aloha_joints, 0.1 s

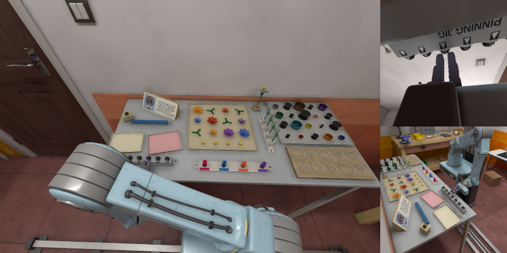R joints -79 57 -3 126 -130 93 -24, 338 370 54, 98 -2 -18, 2 100 0, 8. Torso joints 495. Base. Camera 16 186 698, 63 1 -77, 2 -100 0
[-1.378, 1.001, -0.047, 2.192, -2.267, 1.625, -0.423, 0.11, 0.495, 0.000, 0.000, 0.000]

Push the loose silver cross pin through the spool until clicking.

[-1.381, 0.998, -0.048, 2.197, -2.273, 1.625, -0.420, 0.12, 0.495, 0.000, 0.000, 0.000]
